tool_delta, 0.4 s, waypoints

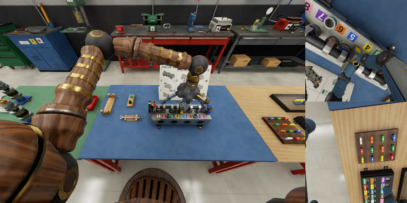R 860 432 240, 0 100 0, 79 0 61, 195, tips 0 -110 179, 145 0 158, 0 110 179, -146 0 158. L 195 510 410, 0 100 0, -18 0 -98, 8, tips 0 14 178, 132 0 169, 0 -14 178, -133 0 168. Base. Head 10 48. Camera 689, 0 75 66, 100 0 0

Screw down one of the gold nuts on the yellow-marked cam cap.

R500500500500500500500i500500500m500499500r500500500 L500500500500500590492t500493496i496500502m501512493r514500508 B500500500
